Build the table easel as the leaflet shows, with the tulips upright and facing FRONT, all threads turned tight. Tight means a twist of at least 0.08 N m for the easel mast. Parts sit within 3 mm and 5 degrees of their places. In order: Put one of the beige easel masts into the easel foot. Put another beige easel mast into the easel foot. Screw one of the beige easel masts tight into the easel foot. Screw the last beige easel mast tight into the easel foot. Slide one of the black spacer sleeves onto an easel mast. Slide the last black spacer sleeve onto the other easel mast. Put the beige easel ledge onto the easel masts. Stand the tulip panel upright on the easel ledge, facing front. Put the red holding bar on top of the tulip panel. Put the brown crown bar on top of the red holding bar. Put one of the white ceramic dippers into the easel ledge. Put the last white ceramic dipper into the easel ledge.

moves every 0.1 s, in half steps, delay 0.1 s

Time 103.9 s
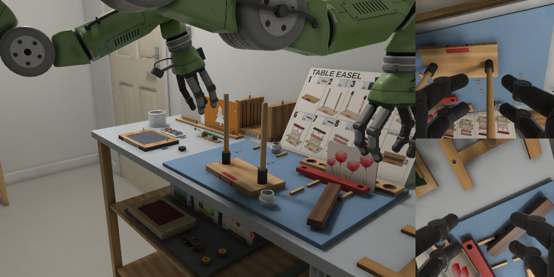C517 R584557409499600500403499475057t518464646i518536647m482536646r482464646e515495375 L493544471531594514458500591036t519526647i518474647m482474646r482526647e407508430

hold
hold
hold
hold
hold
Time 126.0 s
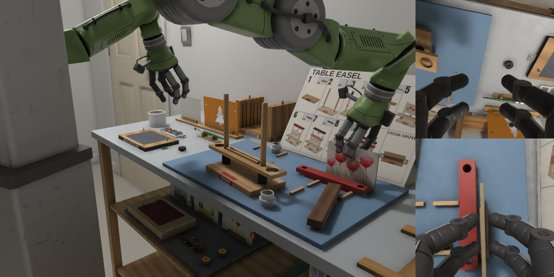C517 R584572454479594527579500562004t518489646i518510647m482510647r482489647e530496402 L471544503523594525427500568036t519526647i518474647m482474646r482526647e406508433

Rt500504500i500495500m500495500r500505500
Rt500505500i500495500m500495500r500505500
Rt500503499i500495498m500496498r500505498
Rt500507496i500488494m500488494r500512494
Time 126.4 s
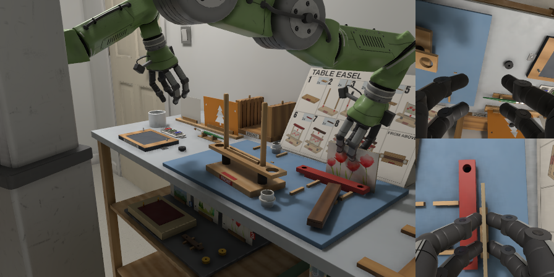C517 R584572453479594527579500562001t518491647i518508647m482508647r482491647e530496402 L471544503523594525427500568036t519526647i518474647m482474646r482526647e406508433

Rt500512493i500481489m500481490r500519490
R498496499t500513493i500481489m500481490r500519490
R498480499t500512494
R494464500i500482490
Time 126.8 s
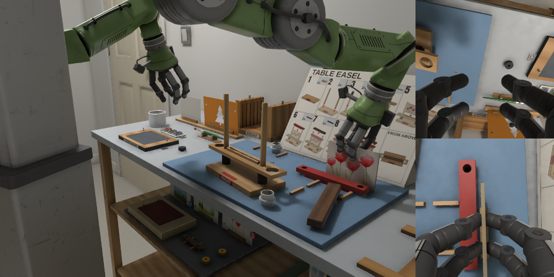C517 R584571454479594527579500562000t518492646i518507646m482507646r482492646e530496402 L471544503523594525427500568036t519526647i518474647m482474646r482526647e406508433

R477448508498500499500
R454442515495502496500
R429450527493502496500
R411464534493504496500
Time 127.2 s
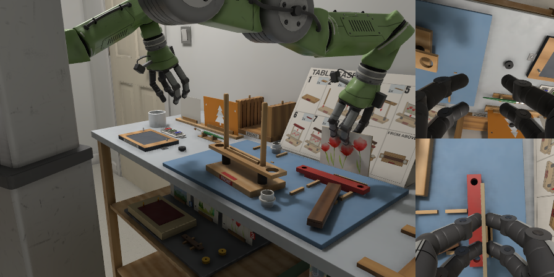C517 R575560457482595525580500561000t518492646i518507646m482507646r482492646e521493401 L471544503523594525427500568036t519526647i518474647m482474646r482526647e406508433

R403470538493504496500
R403470538493504496500
R405470538493504496500
R405472538492504498500
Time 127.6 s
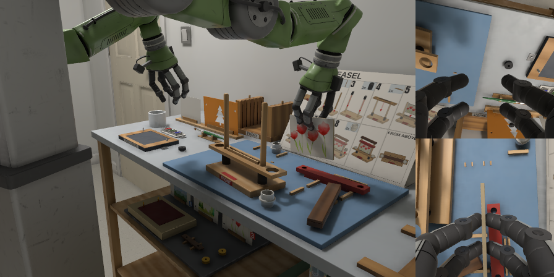C517 R555554465487597520582499558000t518492646i518507646m482507646r482492646e508491399 L471544503523594525427500568036t519526647i518474647m482474646r482526647e406508433

R406472537492504498500
R406472537493504496500
R409472531497506497500
R417476521503506503500
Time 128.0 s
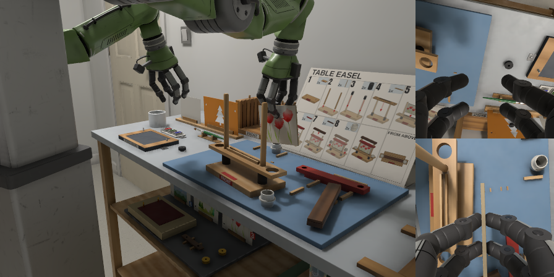C517 R535548473491598515584499555000t518492646i518507646m482507646r482492646e500489398 L471544503523594525427500568036t519526647i518474647m482474646r482526647e406508433

R440488497514506510500
R463500477523506515500
R468508467519504514500
R462516468512502508500
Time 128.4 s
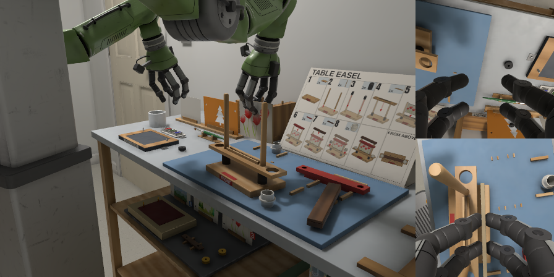C517 R524548470483594529586500551000t518492646i518507646m482507646r482492646e494493388 L471544503523594525427500568036t519526647i518474647m482474646r482526647e406508433

R462522474
R470524481
R482520490
R493514496
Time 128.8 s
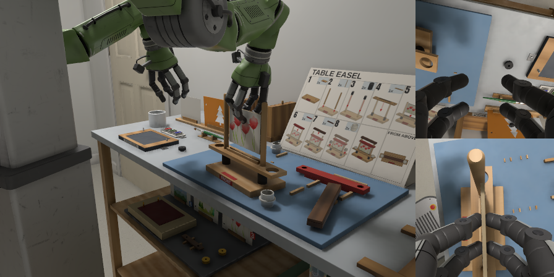C517 R518552466483594530586500551000t518492646i518507646m482507646r482492646e490494381 L471544503523594525427501568036t519526647i518474647m482474646r482526647e407508433

hold
R501500498
hold
hold
R499508496
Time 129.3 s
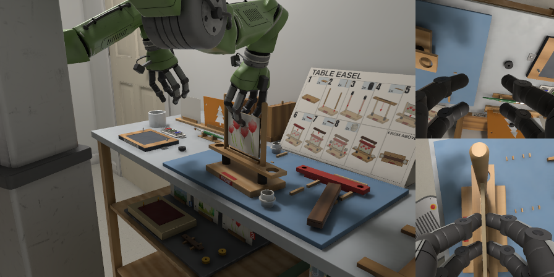C517 R518553466483594530586500551000t518492646i518507646m482507646r482492646e490495381 L471544503523594525427500568036t519526647i518474647m482474646r482526647e407508433

R500516494498500499500e500512500
R499518496
R499512498
hold
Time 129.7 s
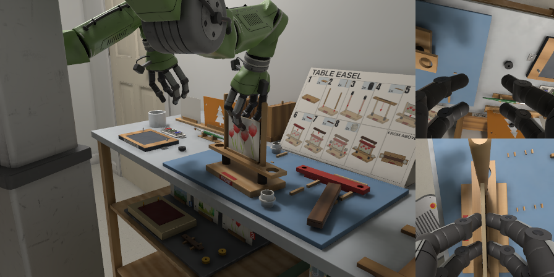C517 R518556466483594529586500551000t518492646i518507646m482507646r482492646e490497381 L471544503523594525427501568036t519526647i518474647m482474646r482526647e407508433

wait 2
R498500499t500506498i500491496m500491496r500510496
Rt500501500i500499500m500499500r500501500
Rt500499500i500501500m500501500r500499500
Rt500498500i500501500m500501500r500498500
Rt500498499i500502499m500502499r500498499
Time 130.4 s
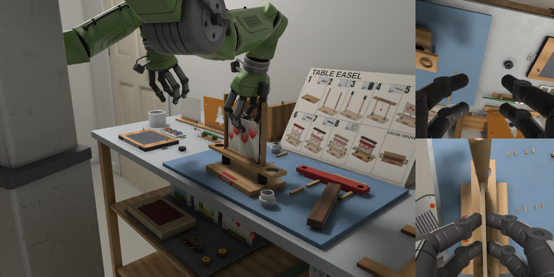C517 R518557466483594529586500551002t518491646i518508647m482509647r482491647e490497381 L471544503523594525427500568036t519526647i518474647m482474646r482526647e407508433

Rt500497499i500502499m500502499r500498499
Rt500491500i500510500m500510500r500491500
Rt500486501i500515501m500515501r500486501
Rt500484501i500517501m500517501r500483501
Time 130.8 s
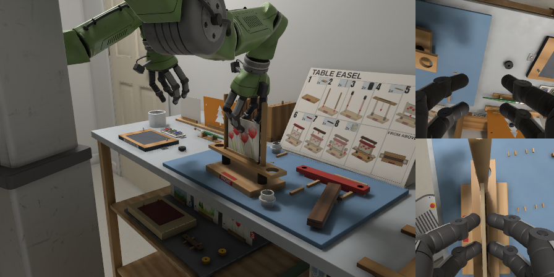C517 R518557466483594529586500551014t518484646i518514646m482514646r482486646e490497381 L471544503523594525427500568036t519526647i518474647m482474646r482526647e407508433

Rt500490500r500488500
Rt500495500i500507500m500507500
hold
hold
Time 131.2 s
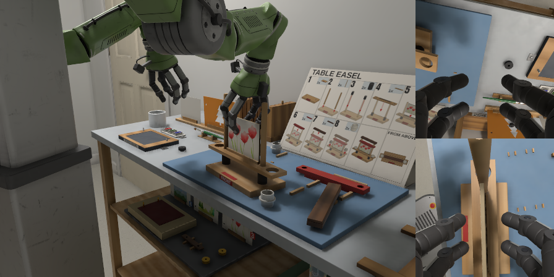C517 R518557466483594529586500551041t518471647i518528647m482529647r482471647e490497381 L471544503523594525427500568036t519526647i518474647m482474646r482526647e407508433

hold
hold
hold
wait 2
R499488498
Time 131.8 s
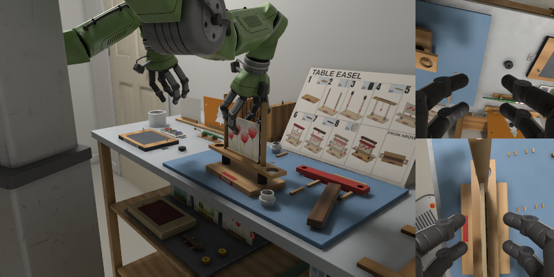C517 R518557466483594529586500551041t518471647i518529647m482529647r482471647e490497381 L471544503523594525427500568036t519526647i518474647m482474646r482526647e407508433

R499470498
R499454498
R499444498
R513444506498500499500
